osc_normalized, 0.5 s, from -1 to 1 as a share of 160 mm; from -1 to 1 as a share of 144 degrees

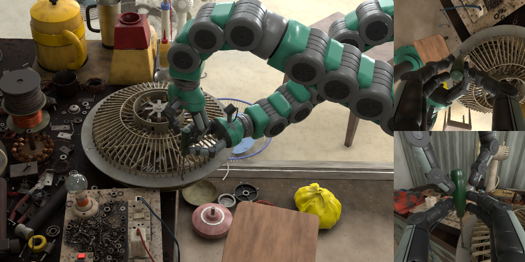R 787 242 187, 64 76 3, 76 -64 3, 18, tips 0 -17 145, 12 18 147, -12 18 146. L 793 245 228, 0 2 -100, 98 -20 0, 31, tips 0 24 145, 12 -25 146, -12 -24 146. Camera 435 1195 1163, 24 -70 -67, -94 -35 3

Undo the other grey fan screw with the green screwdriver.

[0.000, 0.000, 0.000, 0.000, 0.000, 0.000, 0.94, 0.000, 0.000, 0.000, 0.000, 0.000, 0.000, 0.000, 0.000, 0.000, -0.011, 0.002, 0.019, -0.001, -0.013, -0.159, 0.48, 0.000, 0.002, 0.007, 0.000, 0.014, 0.000, 0.000, 0.008, 0.000]
